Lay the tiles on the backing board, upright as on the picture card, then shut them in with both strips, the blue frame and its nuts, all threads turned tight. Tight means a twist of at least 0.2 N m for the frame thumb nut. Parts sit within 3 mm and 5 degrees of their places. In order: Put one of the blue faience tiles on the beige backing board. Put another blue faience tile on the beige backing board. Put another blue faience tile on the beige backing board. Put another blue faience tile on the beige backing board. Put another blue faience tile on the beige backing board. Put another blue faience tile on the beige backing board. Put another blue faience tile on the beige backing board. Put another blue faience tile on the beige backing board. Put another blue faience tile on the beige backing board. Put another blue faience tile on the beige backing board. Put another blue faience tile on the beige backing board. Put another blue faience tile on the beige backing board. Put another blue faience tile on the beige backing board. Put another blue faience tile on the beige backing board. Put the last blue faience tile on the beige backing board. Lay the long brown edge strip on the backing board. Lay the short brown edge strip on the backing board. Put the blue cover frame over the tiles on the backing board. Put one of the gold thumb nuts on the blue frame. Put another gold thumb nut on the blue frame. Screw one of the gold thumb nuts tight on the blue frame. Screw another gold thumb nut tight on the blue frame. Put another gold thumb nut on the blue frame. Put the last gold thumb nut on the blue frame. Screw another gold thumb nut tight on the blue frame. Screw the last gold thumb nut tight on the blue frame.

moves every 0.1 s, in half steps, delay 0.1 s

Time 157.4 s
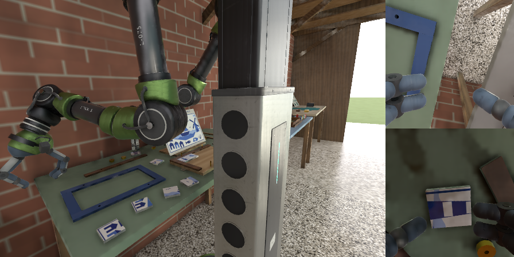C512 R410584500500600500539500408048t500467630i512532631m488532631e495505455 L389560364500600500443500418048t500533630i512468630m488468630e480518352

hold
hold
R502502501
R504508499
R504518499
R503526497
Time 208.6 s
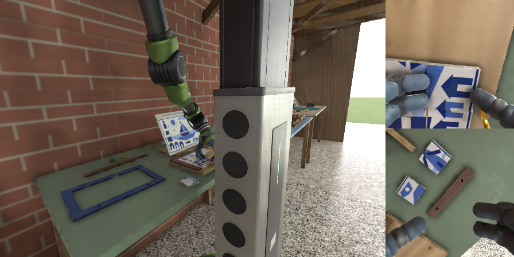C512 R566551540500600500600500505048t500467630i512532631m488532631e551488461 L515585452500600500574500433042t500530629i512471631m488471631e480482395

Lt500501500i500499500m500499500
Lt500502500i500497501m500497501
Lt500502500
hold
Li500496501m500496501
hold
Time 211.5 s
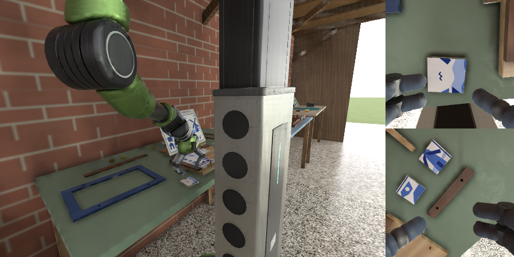C512 R566551539500600500600500505048t500467630i512532631m488532631e551488461 L493581410500600500580500559048t500532629i512468631m488468631e459486325

L499514497
hold
hold
hold
hold
hold
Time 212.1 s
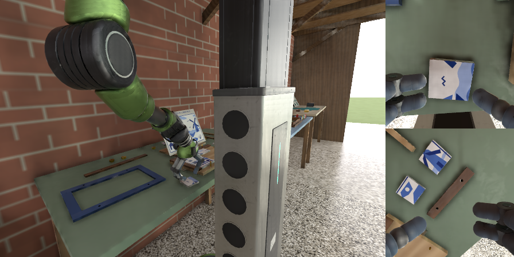C512 R566551540500600500600500505048t500467630i512532631m488532631e551488461 L492584409500600500579500561048t500532629i512468631m488468631e458486326

hold
hold
L499500496
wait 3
L500502500
L500508500
L500518500
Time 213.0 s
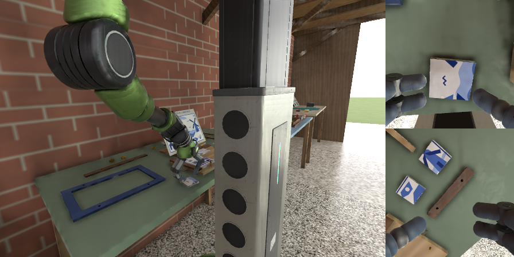C512 R566551540500600500600500505048t500467630i512532631m488532631e551488461 L492584409500600500579500561048t500532629i512468631m488468631e458486326

L500528500
L500526500
L500518500500500500500t500496501i500504500m500504500
Li500505500m500505500
L499500497t500495500i500504499
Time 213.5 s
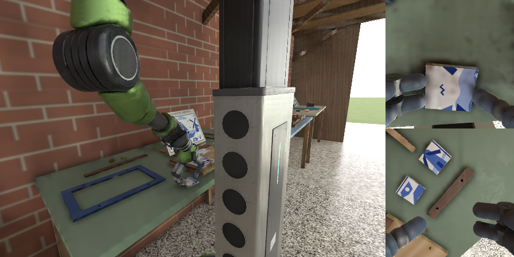C512 R566551540500600500600500505048t500467630i512532631m488532631e551488461 L492589410500600500579500561047t500532629i512468631m488468631e459487328

Lt500496498i500502499m500503499
L501498498
L501498498t500495498i500503498m500505498
Lt500494498m500506498
Li500504498
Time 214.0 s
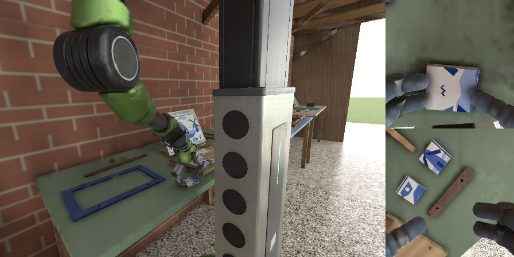C512 R566551540500600500600500505048t500467630i512532631m488532631e551488461 L492589410500600500579500561042t500529629i512470631m488470631e459487328

Lt500493498i500505499m500507498
hold
Lt500492497i500506498
L499490497
L499478497t500491496m500508497
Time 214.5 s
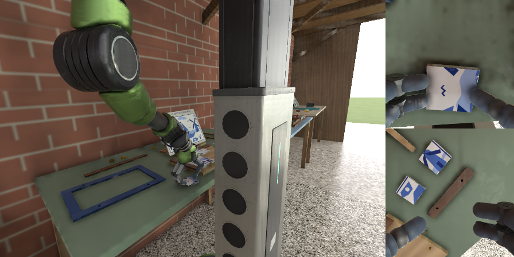C512 R566551540500600500600500505048t500467630i512532631m488532631e551488461 L492589410500600500579500561042t500529629i512470631m488470631e459487328

L496454499497502495500
L489432501495502490500t500489496i500507498m500509497
L470428494491502489500
L448436485487498487500t500488495i500508497m500510496
L420450473485492489500
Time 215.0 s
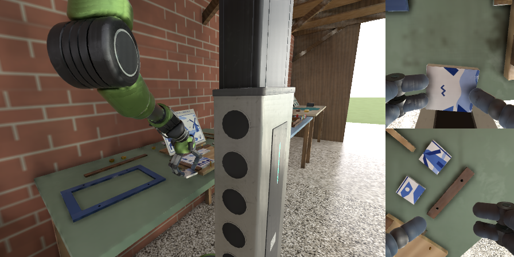C512 R566551540500600500600500505048t500467630i512532631m488532631e551488461 L490578409505600497579498561042t500529629i512470631m488470631e462486323

L397458461483488488500
L383462454482486490500t500487494i500510497m500512496
L377464452484486490500
L371464450486484491500t500485493
L364462445486482491500
